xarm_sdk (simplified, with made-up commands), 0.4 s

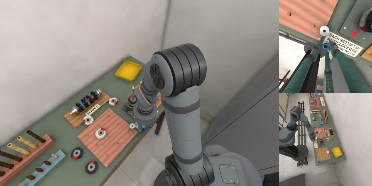R 420 -15 17, 0 0 -100, 93 -38 0, 38. Base. Camera 252 240 726, 37 -47 -80, -77 -64 2
arm.set_servo_cartesian([419.7, -15.3, 16.5, -179.8, 0.2, 67.7])
arm.set_gripper_position(255)
base.move(0.0, 0.0, 0.0)

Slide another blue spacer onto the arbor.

arm.set_servo_cartesian([420.2, -15.9, 7.9, -180.2, -0.2, 67.7])
arm.set_gripper_position(135)
base.move(0.0, -0.1, 0.0)
